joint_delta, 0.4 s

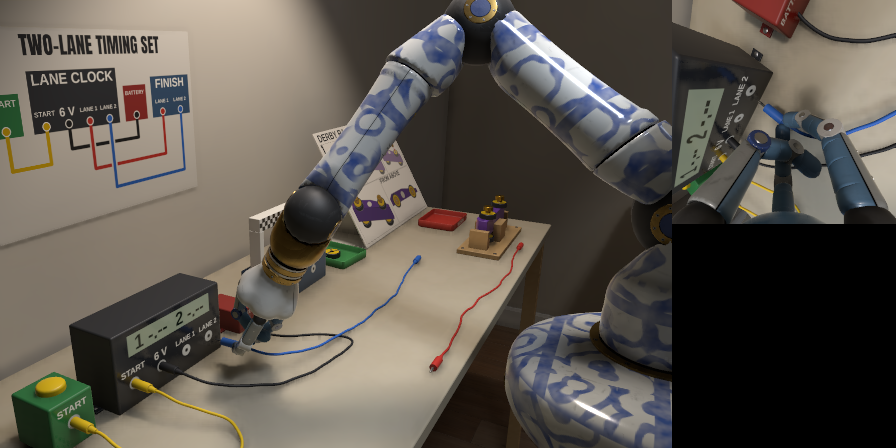R joints 15 48 40 110 81 -32 98, 606 116 44, 50 -1 -86, -86 3 -50, 14, tips 0 28 99, 8 3 145, -8 3 145. Torso joints 509. Base. Camera 130 744 475, 43 -85 -30, -89 -45 1

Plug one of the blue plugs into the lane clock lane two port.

R494510497480513492494486i490499495m510498495 B500500500
